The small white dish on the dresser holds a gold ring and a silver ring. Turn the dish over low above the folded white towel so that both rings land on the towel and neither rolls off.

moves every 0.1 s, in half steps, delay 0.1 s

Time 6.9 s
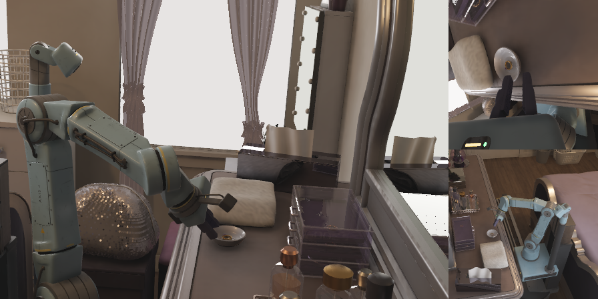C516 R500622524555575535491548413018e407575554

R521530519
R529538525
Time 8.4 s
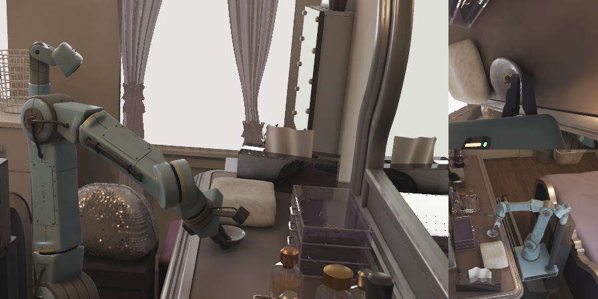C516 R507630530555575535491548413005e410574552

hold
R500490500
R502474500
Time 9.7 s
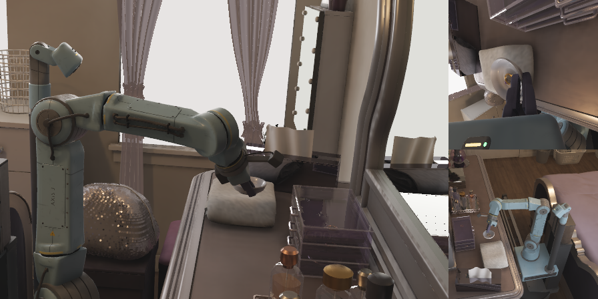C516 R520608553546576547511547413005e418573546

R529514549502492500500
R522514532500496500500
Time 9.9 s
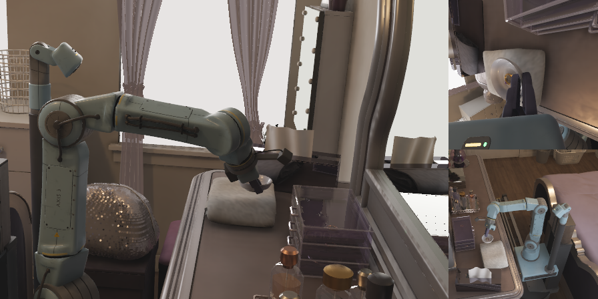C516 R524609561543576549516548414005e422573543

R508506515
R503500505
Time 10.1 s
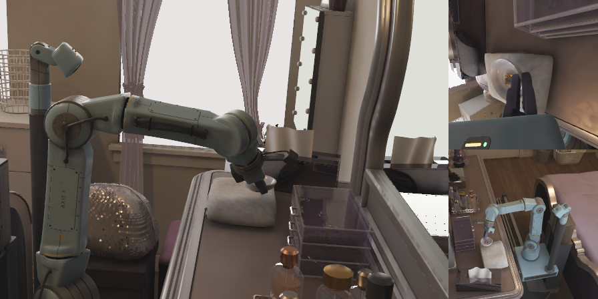C516 R527610565542576550517548414005e425573542

hold
hold
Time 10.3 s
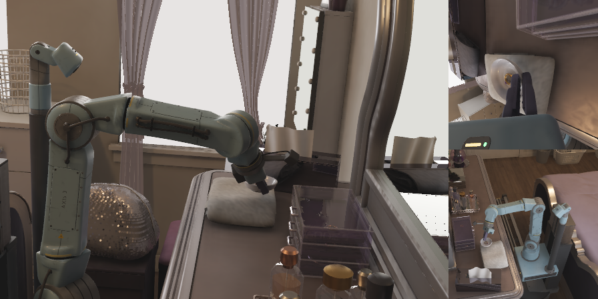C516 R527610565542576550517548414005e425573542

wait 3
R498500498
hold
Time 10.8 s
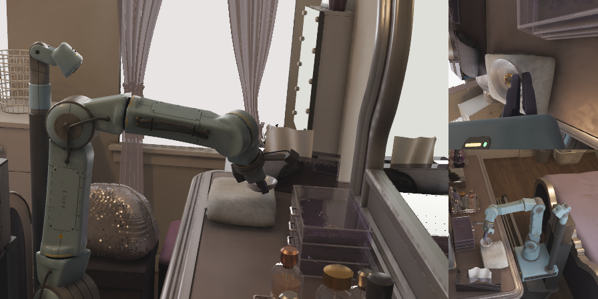C516 R527610565542576550517548414005e425573542

hold
hold
R508498503500490490500
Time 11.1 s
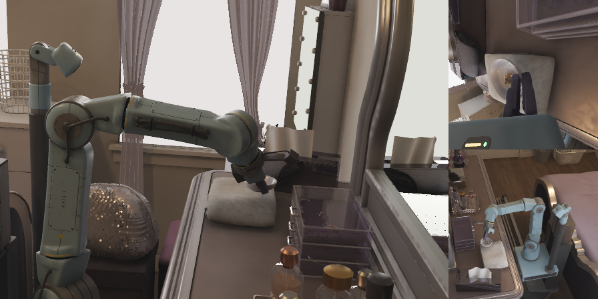C516 R527610565542576550517548414005e425573542

R513494506495480481500
R519490509492472473500
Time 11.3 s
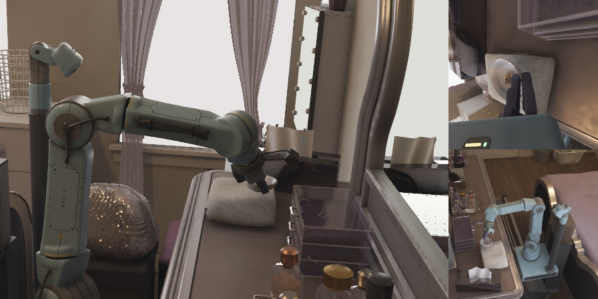C516 R528610565543575551521547414005e425573542

R520488513491466464500
R518488515490464460500
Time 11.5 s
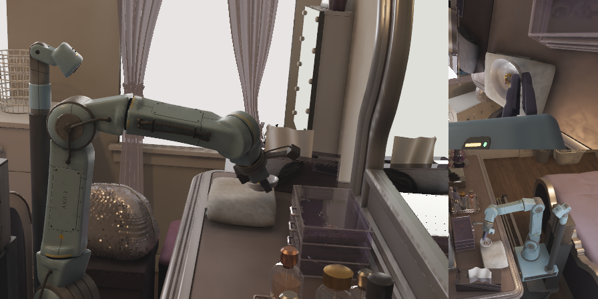C516 R530609566545572553534541416005e426573541

R516488515488466458500
R512488516486466457500
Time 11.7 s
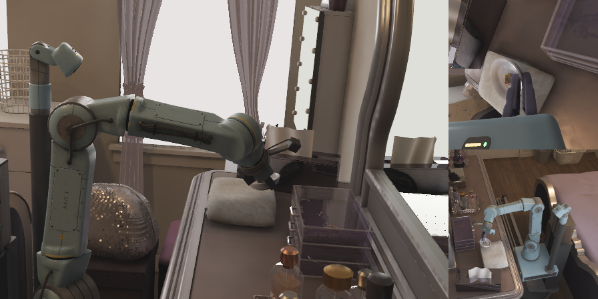C516 R532608568547567557551532420005e427573541

R508490517486466457500
R503490519486470457500
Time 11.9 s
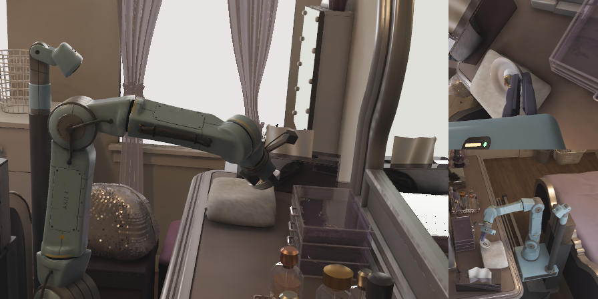C516 R533607569551562560565518426005e427573541

R501490518486472457500
R497488520486472457500
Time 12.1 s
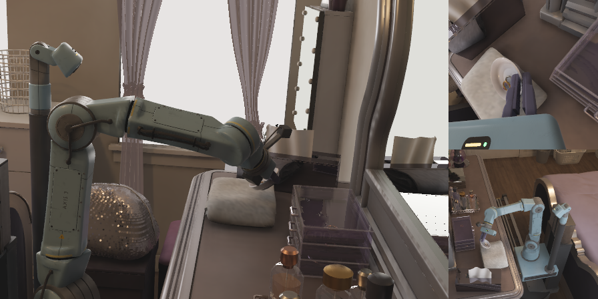C516 R534606571553557563575503434005e426573541

R493488519486476459500
R491488521485478463500
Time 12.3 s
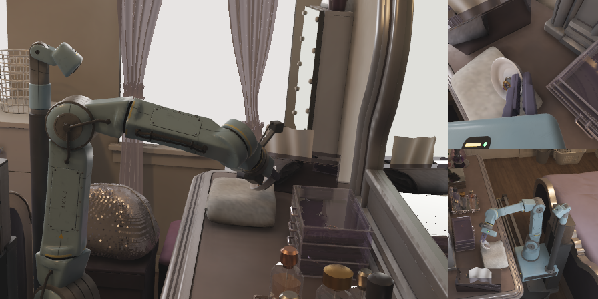C516 R533604574556551566581483445005e424573542

R490488523487480466500
R490488523489482468500
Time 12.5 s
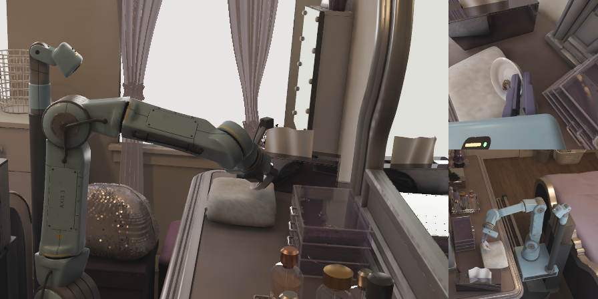C516 R532603576557548567582472450005e423573542

R486490524489484468500
R486490524487486468500
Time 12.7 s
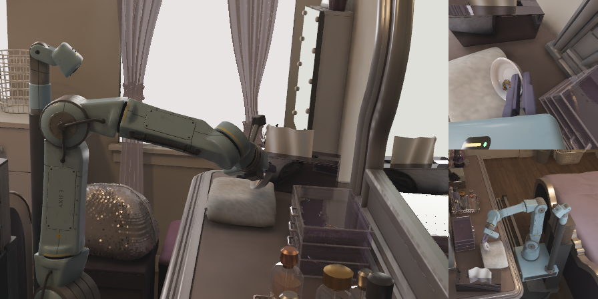C516 R531602578558544569581460458005e422573543

R486490524487486468500
R484488526487486468500
